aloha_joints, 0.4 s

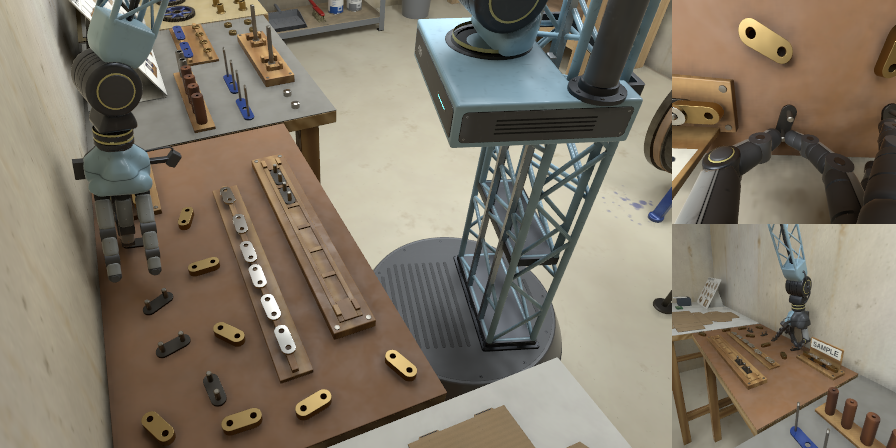R joints -6 48 16 101 -19 23 -78, 739 245 30, 14 12 -98, -36 93 7, 3, tips 0 -15 175, 30 120 161, 0 11 178, -30 121 160. Torso joints 537. Camera 404 949 672, -4 -74 -67, -100 6 -1
[-0.106, 0.834, 0.285, 1.769, -0.329, 0.407, -1.361, 0.02, 0.000, -0.015, 0.175, 0.030, 0.120, 0.161, 0.000, 0.011, 0.178, -0.030, 0.121, 0.160, 0.537]

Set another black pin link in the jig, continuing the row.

[-0.117, 0.785, 0.275, 1.799, -0.308, 0.417, -1.316, 0.00, 0.000, -0.006, 0.172, 0.030, 0.108, 0.170, 0.000, -0.003, 0.172, -0.030, 0.108, 0.169, 0.537]
